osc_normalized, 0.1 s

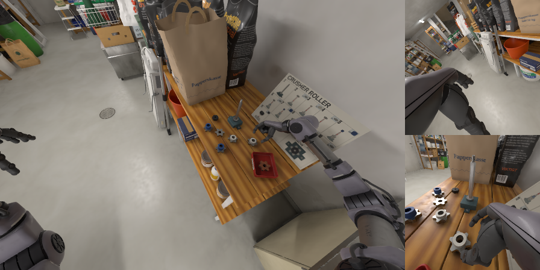R 498 -468 53, -5 47 -88, 100 -4 -8, 35, tips 15 13 124, 24 80 125, 5 44 74, -11 40 66, -27 38 59. L 592 425 310, 0 0 -100, -100 0 0, 96, tips 15 12 123, 26 -105 124, 5 -106 125, -16 -106 122, -40 -102 103. Base. Camera 226 -25 682, 52 -20 -83, -36 -93 0

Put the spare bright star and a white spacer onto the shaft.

[0.000, 0.000, 0.000, 0.000, 0.000, 0.000, 0.27, 0.000, 0.000, 0.000, 0.000, 0.000, 0.000, 0.000, 0.000, 0.000, 0.000, 0.000, 0.000, 0.000, 0.000, 0.000, 0.000, 0.000, 0.000, 0.000, 0.000, 0.000, -1.00, 0.000, 0.000, 0.000, 0.000, 0.000, 0.000, 0.000, 0.000, 0.000, 0.000, 0.000, 0.000, 0.000, 0.000, 0.000, 0.000, 0.000, 0.000]
